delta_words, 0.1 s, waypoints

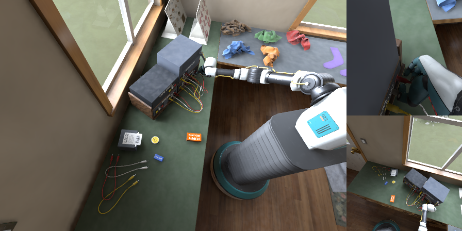R 233 1007 959, -57 82 0, 57 40 72, 12, tips 16 27 107, 18 64 108, 7 44 65, -10 42 58, -22 41 52. Base. Camera 1054, 3 88 48, 100 -3 0

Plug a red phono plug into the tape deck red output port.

R away 1 cw 1 open 1t501500499i500502500m499499507r500499504l501499504 B500500500
